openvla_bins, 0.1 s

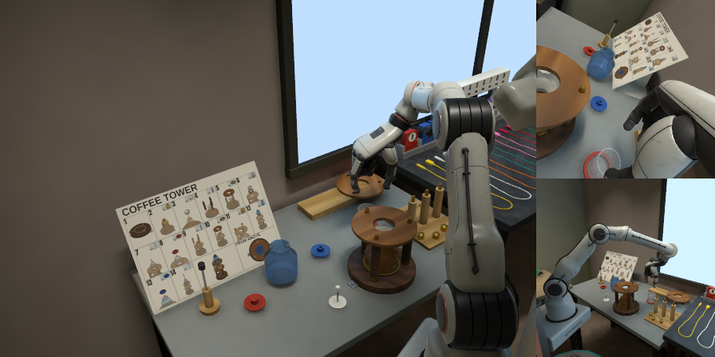R 310 22 1392, 6 87 50, -99 13 -10, 45, tips 21 20 177, 21 112 178, 9 62 105, -14 57 93, -31 55 84. Base. Camera 935, -7 -85 -52

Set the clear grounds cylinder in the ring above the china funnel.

127 137 138 128 128 128 85 128 128 128 128 128 128 128 128 128 128 128 128 128 128 128 128 128 128
